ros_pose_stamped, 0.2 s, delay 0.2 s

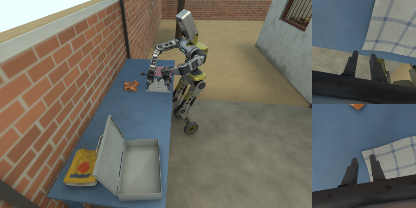R 529 58 53, 21 -12 -97, -43 -90 2, 27. L 322 155 54, -23 8 -97, -43 -90 3, 27. Base. Camera 879 1426 1013, -23 -73 -65, -95 32 -1
right_pose: {position: {x: 0.5288, y: 0.0584, z: 0.0532}, orientation: {x: 0.969, y: -0.216, z: 0.116, w: 0.038}}
right_gripper: {position: 0.0266}
left_pose: {position: {x: 0.3222, y: 0.1548, z: 0.0539}, orientation: {x: -0.968, y: 0.218, z: 0.123, w: 0.015}}
left_gripper: {position: 0.0266}
base: {forward: 0.0000, left: 0.0000, turn_left: 0.000}

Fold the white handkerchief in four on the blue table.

right_pose: {position: {x: 0.5289, y: 0.0583, z: 0.0263}, orientation: {x: 0.969, y: -0.215, z: 0.116, w: 0.038}}
left_pose: {position: {x: 0.3223, y: 0.1548, z: 0.0270}, orientation: {x: -0.968, y: 0.219, z: 0.122, w: 0.015}}
